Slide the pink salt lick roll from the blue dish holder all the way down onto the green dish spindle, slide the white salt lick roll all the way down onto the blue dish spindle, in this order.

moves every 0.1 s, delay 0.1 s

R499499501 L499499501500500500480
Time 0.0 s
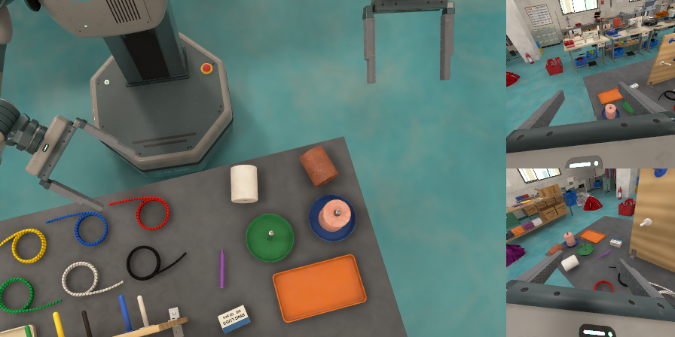C575 R427773317582543462446532422128e325814343 L574725354504539408400501496128e576775451

L497504499
L495513495502500500500
L491529489504500500500
L488546483506500500500
L484559478507501501500
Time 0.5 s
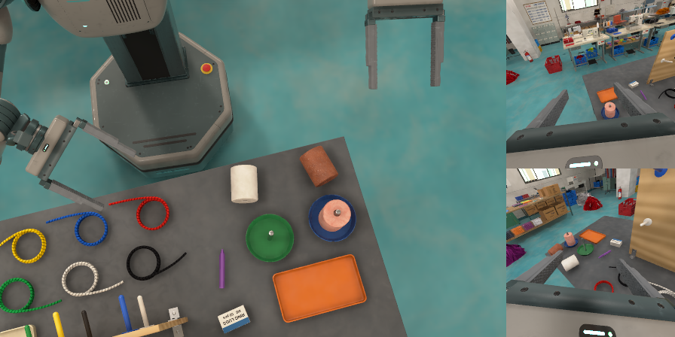C575 R427773317582543462446532422128e325814343 L573730352504542409400501496108e576777451

L482565476508501501500
L481568475508501501500
L481569475508501500500
L481569475508501500500
L481569475509501500500
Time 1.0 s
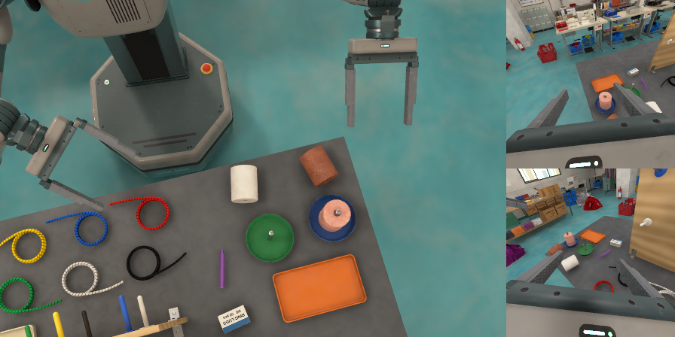C575 R427773317582543462446532422128e325814343 L566757341503551414400501497108e572788451

L481570475509500501500e495513502
L481569475509500501500
L481569475508501501500
L482569475508501500500
L483569474508501500500
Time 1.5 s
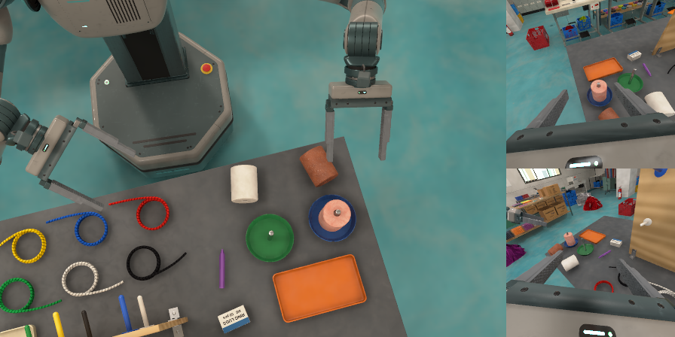C575 R427773317582543462446532422128e325814343 L559786331502562421400500498108e570794451

L484568474508501500500
L486559476507500501500
L490546481506500501500
L493530488504500500500
L496515494
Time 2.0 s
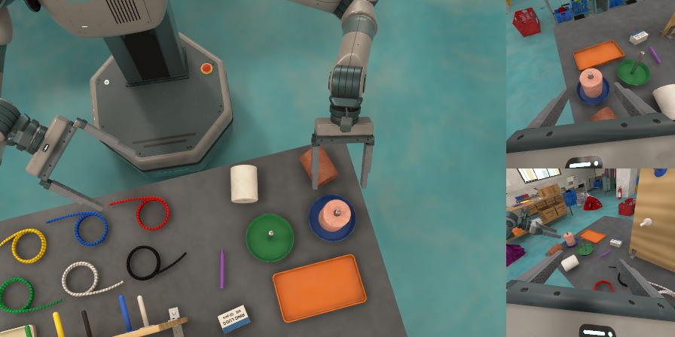C575 R427773317582543462446532422128e325814343 L553810321501569428400500498108e568799445

hold
hold
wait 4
L499498502
hold
hold
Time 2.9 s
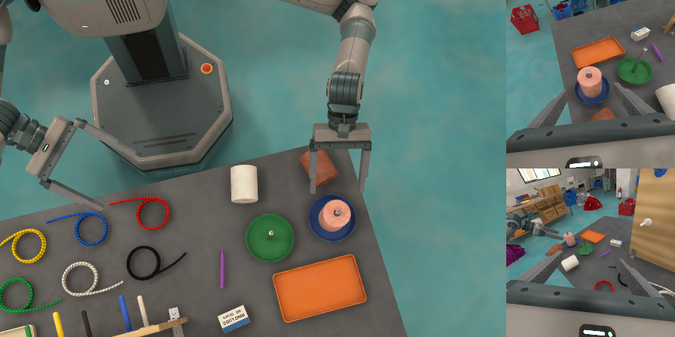C575 R427773317582543462446532422128e325814343 L553813320501570429400500499108e567800444

L499498501
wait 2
L499499500
L499504495
L499510489
L499522477
L500530468
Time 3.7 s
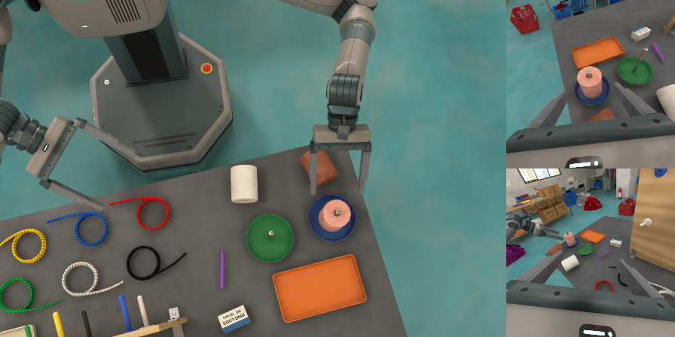C575 R427773317582543462446532422128e325814343 L553814318501570429400500499108e567801443

L500534464
L500532467
L499526473
L499520480
L499512487
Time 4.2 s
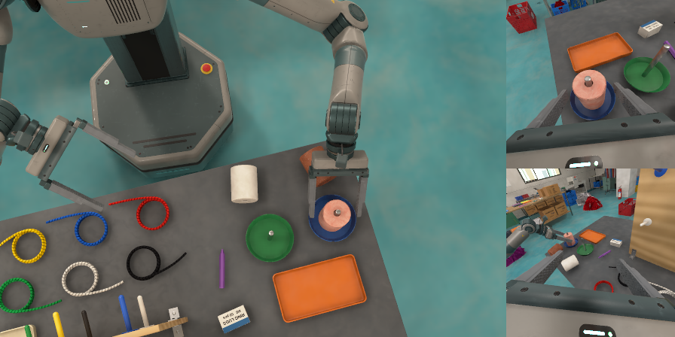C575 R427773317582543462446532422128e325814343 L553827306501571429400500499108e562809433

L500506493
L499502497
hold
hold
L499499500500500500460
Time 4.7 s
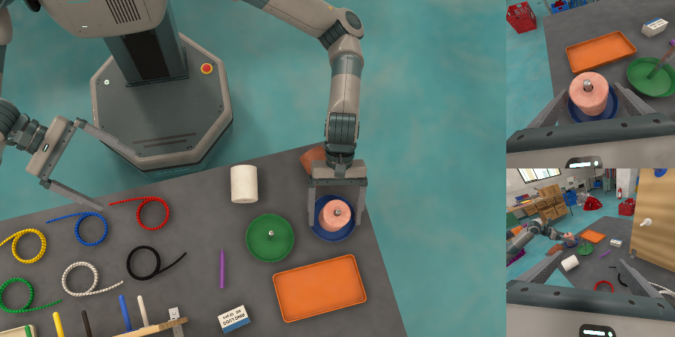C575 R427773317582543462446532422128e325814343 L553830302501570429400500499108e560811430

L499499501500500500460
L499499501500500500460
L499498501500500500460
L499497501500500500490
L499492501500500500490
L499484501500500500490
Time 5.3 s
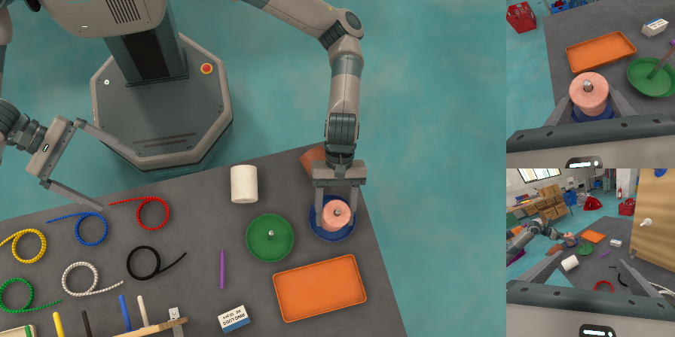C575 R427773317582543462446532422128e325814343 L553830302501570429400500499069e560811430

L499470501
L499455501
L499444502
L499439502
L499440502
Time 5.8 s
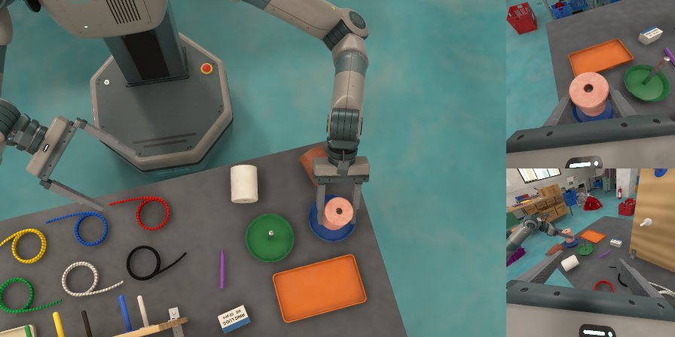C575 R427773317582543462446532422128e325814343 L553822302501571429400500499069e563806427

L497444501e505481479
L491450499e502485477
L482457495
L464469489
L448479484
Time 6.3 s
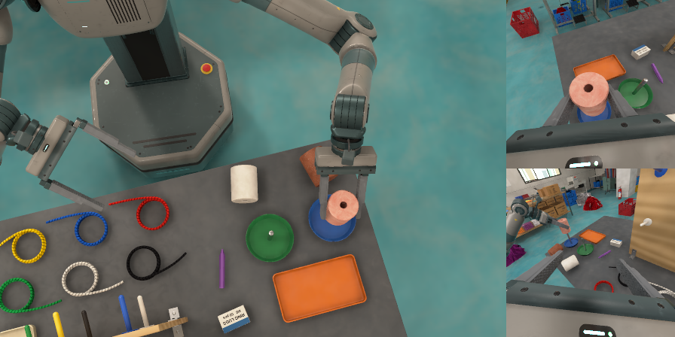C575 R427773317582543462446532422128e325814343 L551799301501571429400500499069e565798419

L435489481
L430495479
L429500479
L432504480
L444506484499501501500
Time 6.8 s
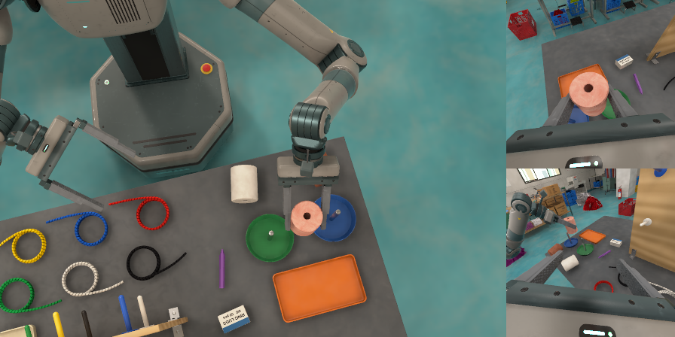C575 R427773317582543462446532422128e325814343 L528796294501571429400500498069e557801401

L458507489
L476504495
L488501499
hold
hold
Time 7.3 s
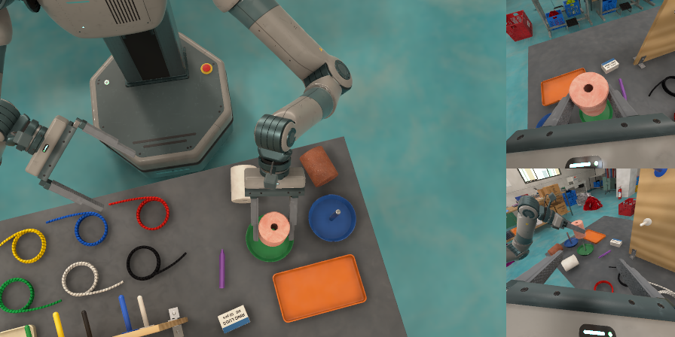C575 R427773317582543462446532422128e325814343 L512799289500570429400499499069e549804392

L498498501
hold
L499500501500500499500
L499503501e495506499
L498508501500499499500e495509501
L498512501
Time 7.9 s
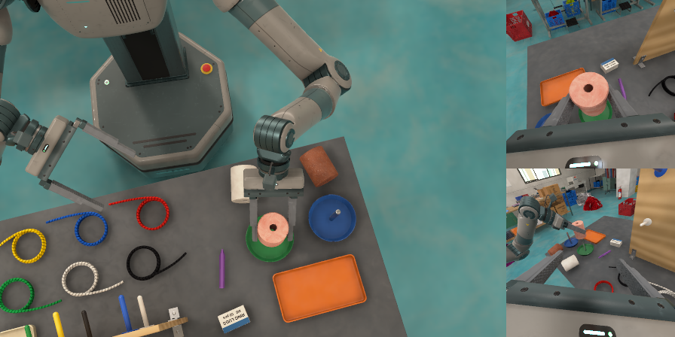C575 R427773317582543462446532422128e325814343 L512800289500570429400500499069e549805391

L498514502
L499517502
L499524502
L499533501
L499541502
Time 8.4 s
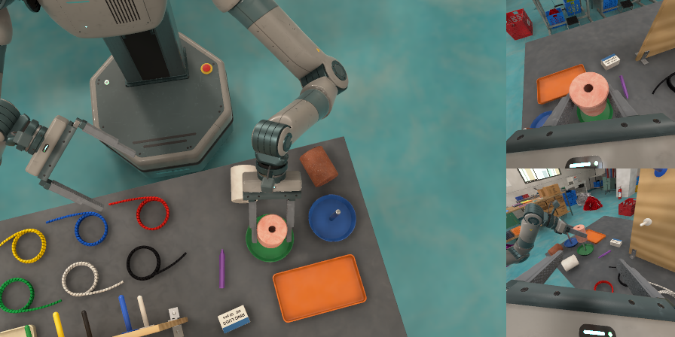C575 R427773317582543462446532422128e325814343 L511807289501570429400500498069e547809394

L499545502
L499543502
L499537502
L499528502
L499519502
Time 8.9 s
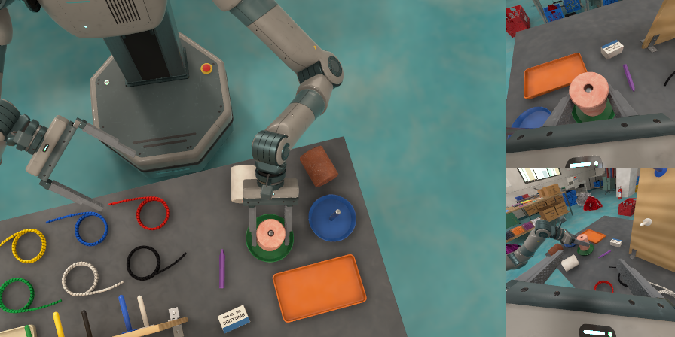C575 R427773317582543462446532422128e325814343 L511825289501570429400500498069e546817402

L499511502
hold
hold
L499499502500500499500
hold
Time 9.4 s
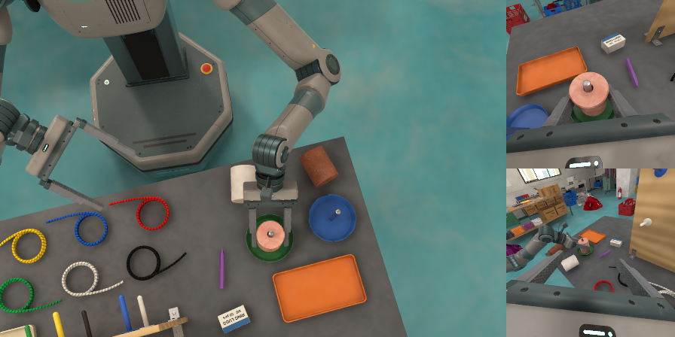C575 R427773317582543462446532422128e325814343 L511830289501570429400500498069e545820405

hold
L499500501500500500539
hold
hold
hold
L499498501
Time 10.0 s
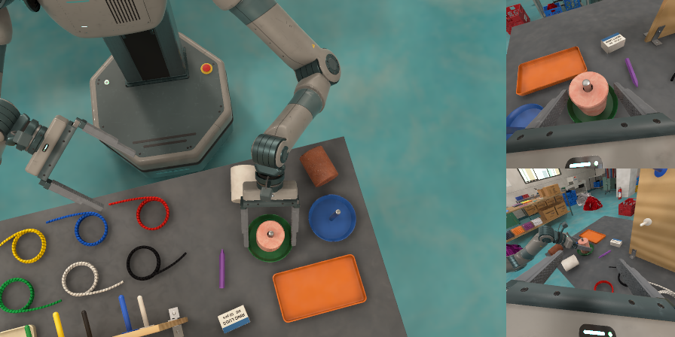C575 R427773317582543462446532422128e325814343 L511831289501570429400500498108e545820405

L499492505
L499482510
L498469519501500499500
L496459527502500500500
L490456539504500500500
L483461549506500500500
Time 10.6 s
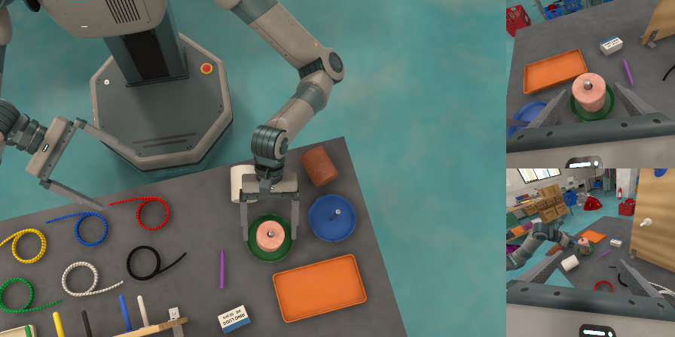C575 R427773317582543462446532422128e325814343 L511825292502570429400501498108e548817405

L475472557508500500500
L470485562508500500500e514480499
L468499563509500500500e521472504
L468510561508500500500e525467508
L474516550508500501500e517477507
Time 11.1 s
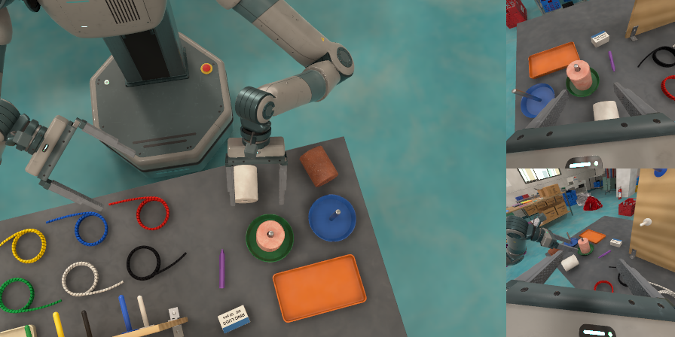C575 R427773317582543462447532422128e325814343 L503813313502576435400501498108e553809404

L481516538506500501500e509490506
L489511522e502497503
L494506511
hold
L499500503501500500500
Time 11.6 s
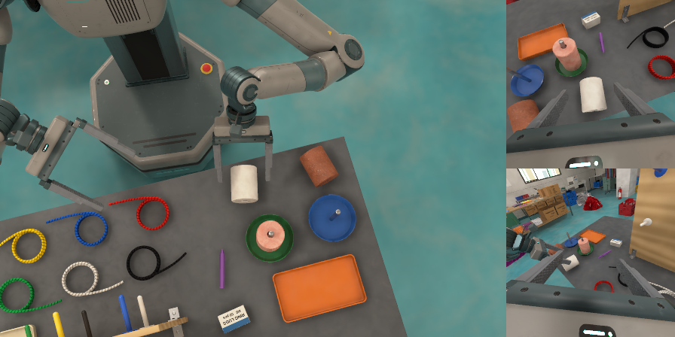C575 R427773317582543462446532422128e325814343 L495818329502580441400501498108e558804407

hold
L499499501
hold
L499503500
L499508499
L499519498
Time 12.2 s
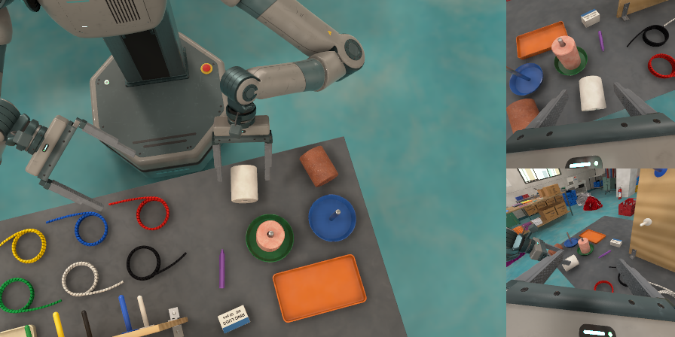C575 R427773317582543462446532422128e325814343 L495818329502581441400501498108e558804407

L500531496500500501500
L500538496
L500537496
L500531497
L499524498
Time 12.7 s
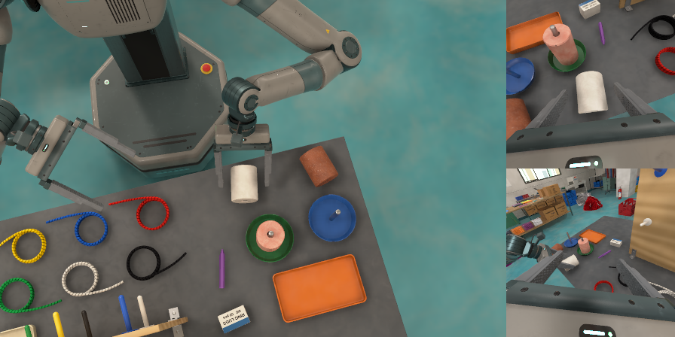C575 R427773317582543462446532422128e325814343 L495830328501581442400500498108e557809413

L499517498
L499510499
L499505500500500500460
L499502500500500500460
L500500501500500500460
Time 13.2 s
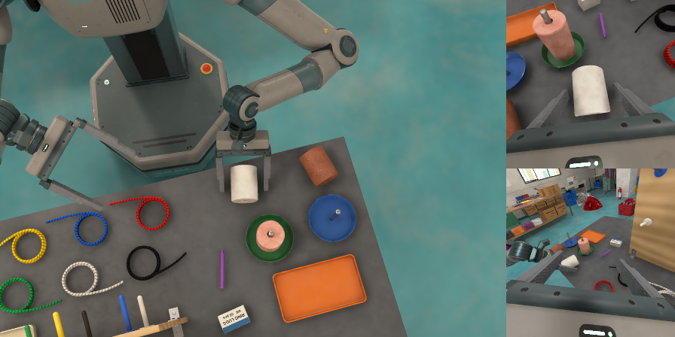C575 R427773317582543462446532422128e325814343 L495837327501581442400500498090e556812416

L499500501500500500460
L499500501500500500490
L499500501500500500490
L499495501500499500490
L499488501499497502500
L500478500499492506500
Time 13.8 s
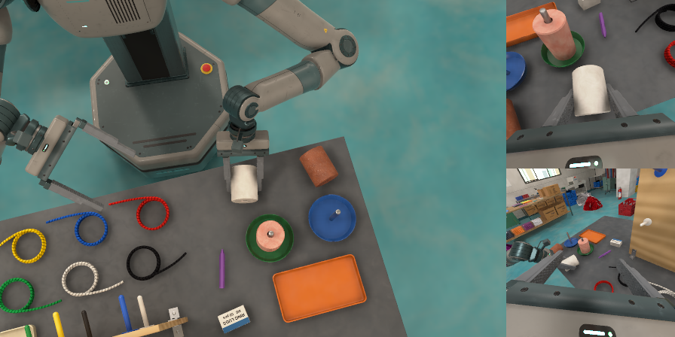C575 R427773317582543462446532422128e325814343 L495837327501581442400500498069e556812416

L501467499497484513500
L502462498496478519500
L504458498495473522500
L508459497495472524500
L511460495495471525500
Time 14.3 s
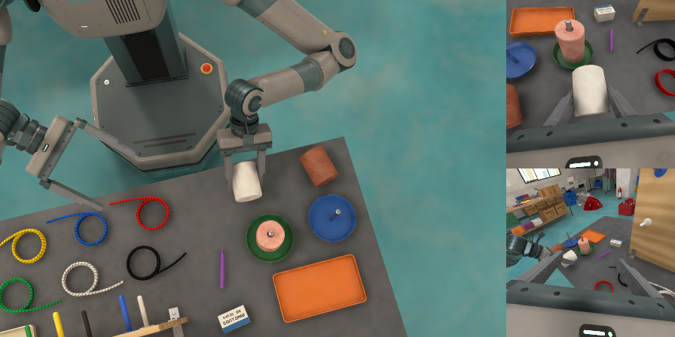C575 R427773317582543462446532422128e325814343 L496827326499580440405481476069e555813413

L515462494495471526500
L518465493496471526500e496505497
L521467492496472527500e499502500
L523470491496472527500e507493504
L525472490497473527500e508493506
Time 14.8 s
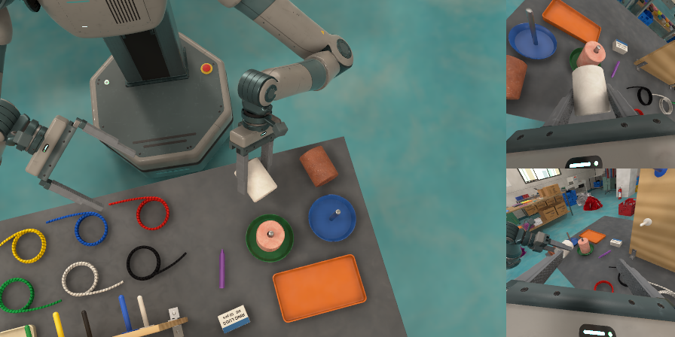C575 R427773317582543462446532422128e325814343 L502813323496576435434449445069e553814412

L527474489497473528500e504497505
L528476489498474528500
L530479488498474528500
L531481488498474528500
L531483488498474529500
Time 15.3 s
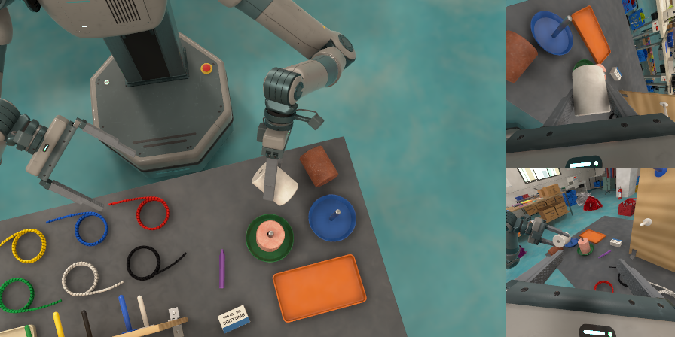C575 R427773317582543462446532422128e325814343 L513804318492572431483431430069e554814414

L532485488499474529500
L532488488499475530500
L533490488500475530500
L533491487500475530500
L533492487500476530500
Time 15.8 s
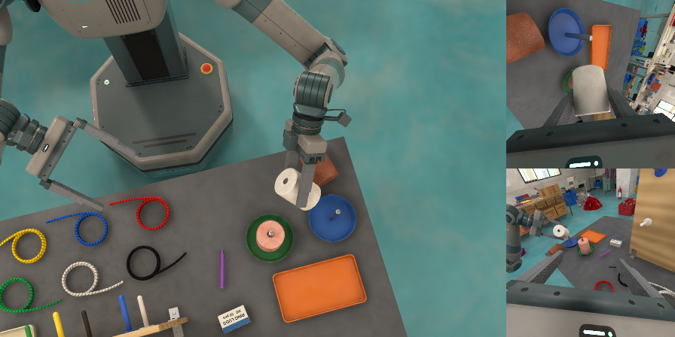C575 R427773317582543462446532422128e325814343 L526799312488567427537435434069e549819413

L533493487500476531500
L533495488501477531500
L533497488502477531500
L532499488502478531500
L531500488502478531500
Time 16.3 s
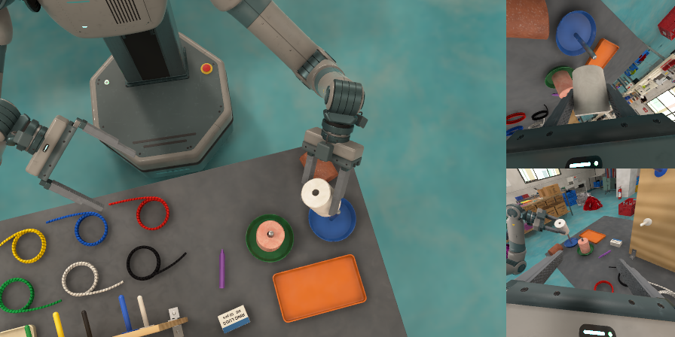C575 R427773317582543462446532422128e325814343 L540798306484563424579463452069e544823408

L528501489502481528500
L522501492502485523500
L515499495501490515500
L507498498500494508500
L503497500500497503500
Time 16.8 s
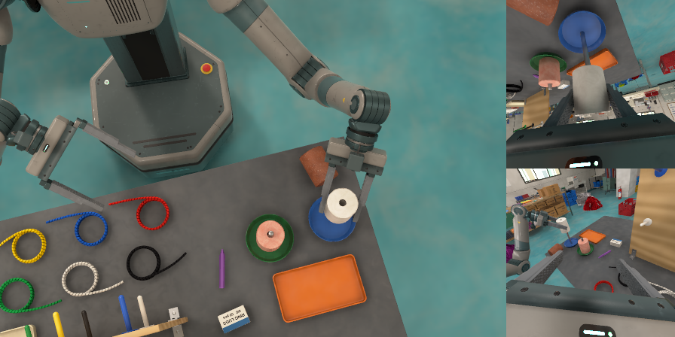C575 R427773317582543462446532422128e325814343 L551799302480559422596497473069e539824403

hold
hold
hold
L498501501
L498505501
L498509501
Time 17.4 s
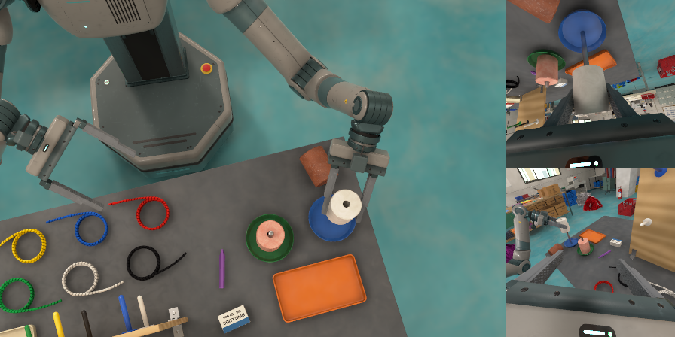C575 R427773317582543462446532422128e325814343 L552800301480559422597500476069e539825402

L498512501
L498516501
L498521501
L499529501
L499537502
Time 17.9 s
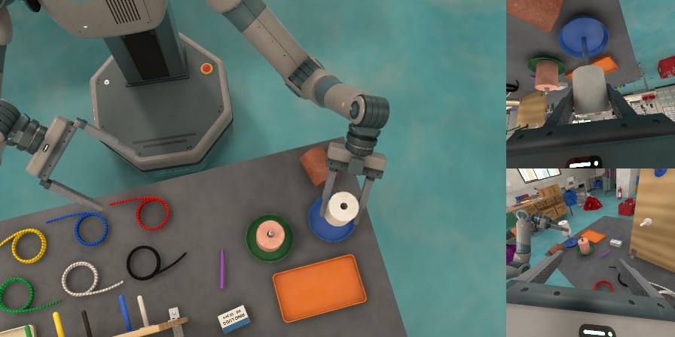C575 R427773317582543462446532422128e325814343 L552806301480559422597500476069e537828405

L499543502
L499544502
L499538502
L499531502e485513509
L499522502
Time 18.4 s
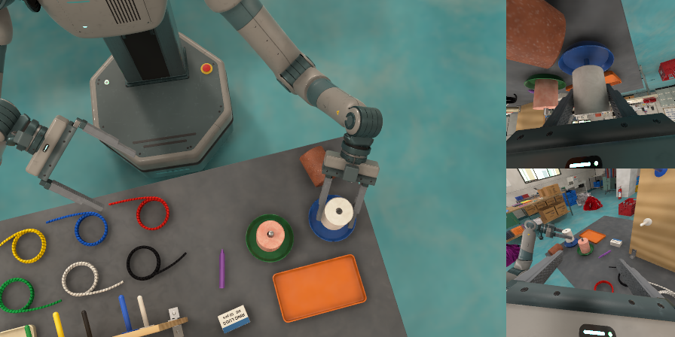C575 R427773317582543462446532422128e325814343 L552822301480559422597500475069e531836412

L499514501
L499507501
hold
hold
hold
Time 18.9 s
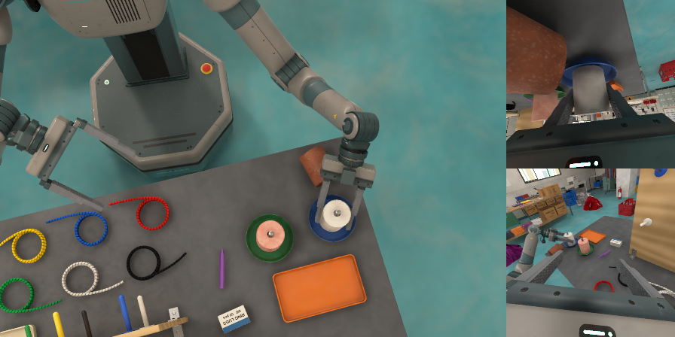C575 R427773317582543462446532422128e325814343 L552830301480558421597500476069e528838414

L498499501500500500539
hold
hold
L499500501
L500496504
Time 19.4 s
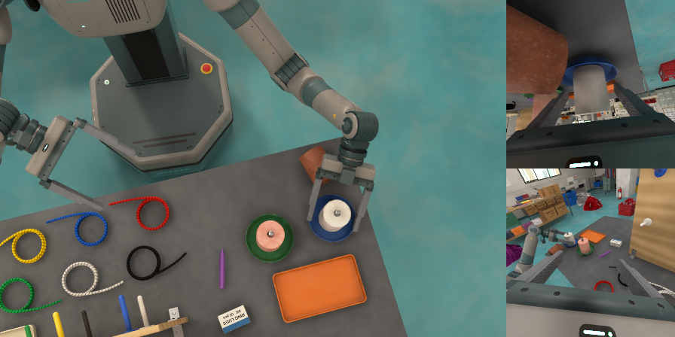C575 R427773317582543462446532422128e325814343 L551830301480558421597500476108e528839414

L501488509
L503475516
L505463524
L507452531500500500520
L508444537
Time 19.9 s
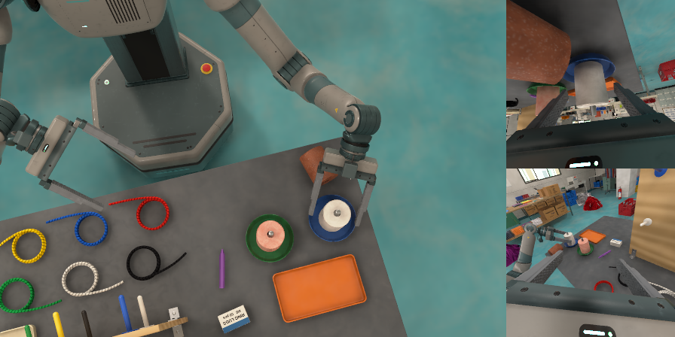C575 R427773317582543462446532422128e325814343 L553824305481558421597500476108e530837415

L508440540
L508438541
L507444538
L506455531
L503469521
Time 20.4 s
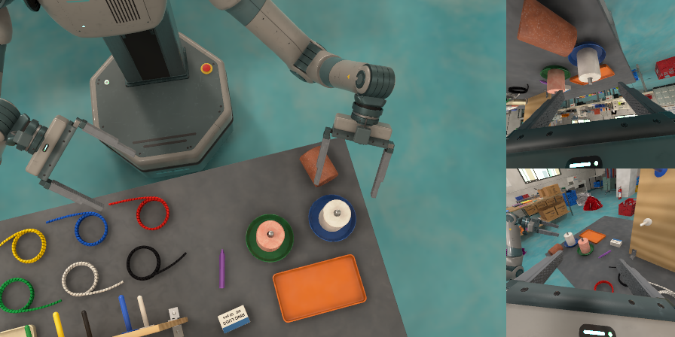C575 R427773317582543462447532422128e325814343 L556804318481558421597500476128e542829417

L501482511
L500491505500501500500
hold
hold
hold
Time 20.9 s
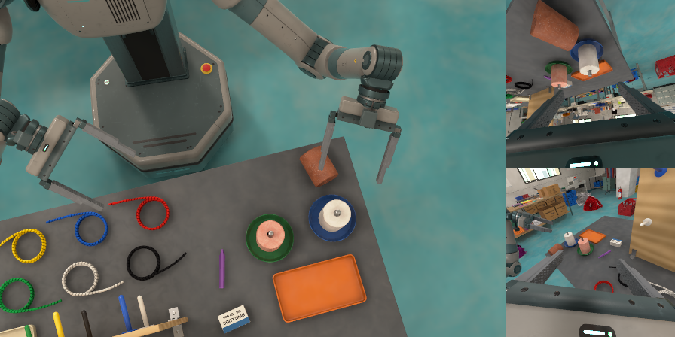C575 R427773317582543462446532422128e325814343 L558794325480559421597500476128e546825418

hold
hold
hold
hold
L498499501
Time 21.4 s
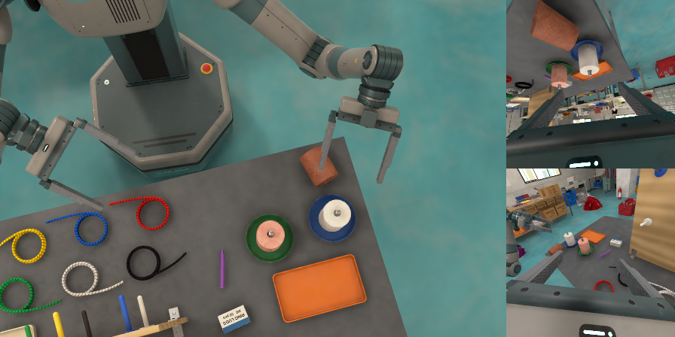C575 R427773317582543462446532422128e325814343 L558794325480559421597500475128e546825418

hold
hold
hold
hold
hold
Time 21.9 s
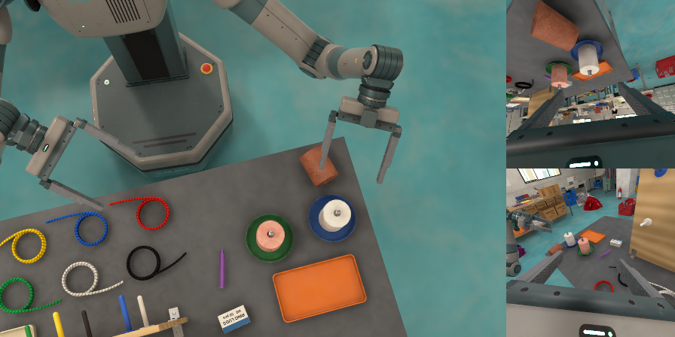C575 R427773317582543462446532422128e325814343 L558794325480559421597500475128e546825418

done
